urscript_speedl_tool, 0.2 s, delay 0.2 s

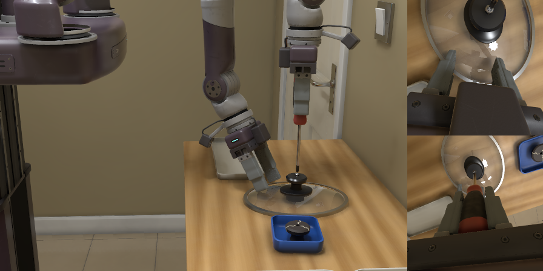R 193 273 1039, 1 100 -2, -18 -2 -98, 30. L 135 445 1073, 44 86 -26, -49 -2 -87, 56. Base. Camera 476, 0 31 95, 100 0 0

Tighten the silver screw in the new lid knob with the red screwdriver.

speedl(in_tool([0.001, -0.002, 0.022, -0.02, -0.02, 1.07]), a=5) # right
rq_move(255) # right
speedl(in_tool([0.000, 0.000, 0.000, 0.00, 0.00, 0.00]), a=5) # left
rq_move(103) # left
set_base([0.000, 0.000, 0.00])
